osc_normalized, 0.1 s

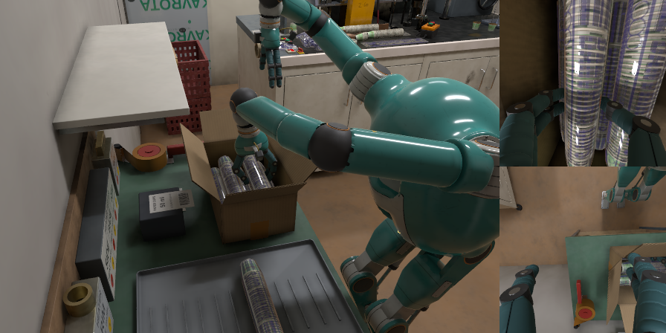R 354 -383 283, 0 -2 -100, 0 100 -2, 126, tips 0 -75 146, 12 74 147, -12 74 147. L 464 -112 90, -14 0 -99, 99 -1 -14, 46, tips 0 31 145, 12 -31 147, -12 -31 146. Base. Camera 700 753 727, -20 -81 -56, -97 24 0

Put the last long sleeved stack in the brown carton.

[0.000, 0.000, 0.000, 0.000, 0.000, 0.000, -1.00, 0.000, 0.000, 0.000, 0.000, 0.000, 0.000, 0.000, 0.000, 0.000, -0.002, -0.005, -0.010, 0.000, 0.000, 0.000, 0.51, 0.000, 0.000, 0.000, 0.000, 0.000, 0.000, 0.000, 0.000, 0.000, 0.000, 0.000, 0.000]
